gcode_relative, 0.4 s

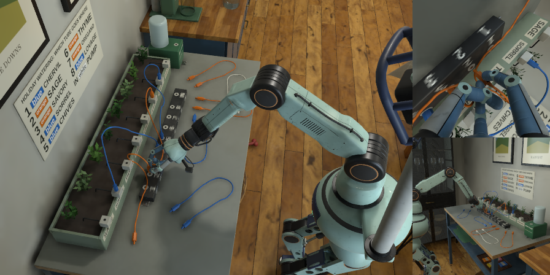R 678 -2 887, 72 43 -55, 44 32 84, 17, tips 0 27 105, 11 3 145, -10 3 144. Base. Camera 342 780 2072, 11 -63 -77, -98 -17 1

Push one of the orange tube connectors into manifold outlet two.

G91 G1 X0.1 Y0.5 Z-6.4 A2.4 B0.4 C0.0 S2.4
